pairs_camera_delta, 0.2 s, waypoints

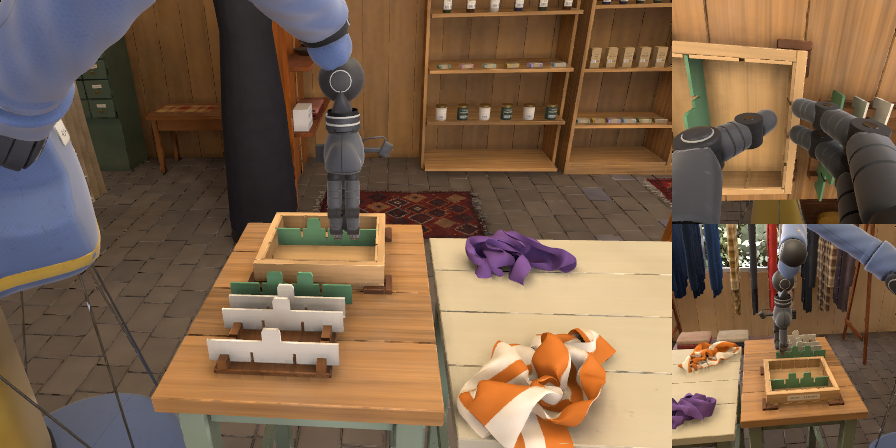R 19 2 963, 4 93 37, -9 38 -92, 13, tips 0 -19 176, 15 17 178, -15 17 178. Camera 549, -3 -90 -44

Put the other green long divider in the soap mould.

position x=-13 y=+20 z=-39 rotation rx=-0.8 ry=+0.0 rz=+0.1 thumb thumb_x=+0 thumb_y=+0 thumb_z=+0 index index_x=+0 index_y=+0 index_z=+0 middle middle_x=+0 middle_y=+0 middle_z=+0
